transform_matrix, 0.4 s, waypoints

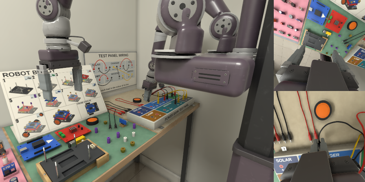R 440 -130 52, 22 4 -98, 11 -99 -1, 11. L 310 401 233, 0 0 -100, 30 -95 0, 94. Base. Camera -158 550 358, 68 -68 -27, -70 -71 1
right matrix: 0.971 0.107 0.215 0.440 0.101 -0.994 0.038 -0.130 0.218 -0.015 -0.976 0.052; gripper: 0.011
left matrix: 0.954 0.301 0.005 0.310 0.301 -0.954 0.001 0.401 0.005 0.000 -1.000 0.233; gripper: 0.094
base: 0.000 0.000 0.000

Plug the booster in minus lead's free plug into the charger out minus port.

right matrix: 0.974 0.102 0.202 0.421 0.099 -0.995 0.027 -0.132 0.204 -0.006 -0.979 0.066
left matrix: 0.954 0.301 0.006 0.309 0.301 -0.954 0.002 0.401 0.006 0.000 -1.000 0.233
